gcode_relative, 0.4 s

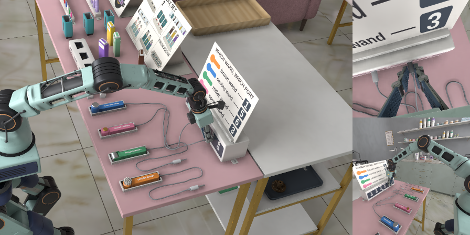R 748 -113 63, 34 -1 -94, -1 -100 1, 16. Base. Camera -46 -1257 1465, 35 63 -69, 91 -39 11

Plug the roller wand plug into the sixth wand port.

G91 G1 X0.0 Y0.0 Z0.0 A0.0 B0.0 C0.0 S36.0
M100 (base) -0.3 0.0 0.0
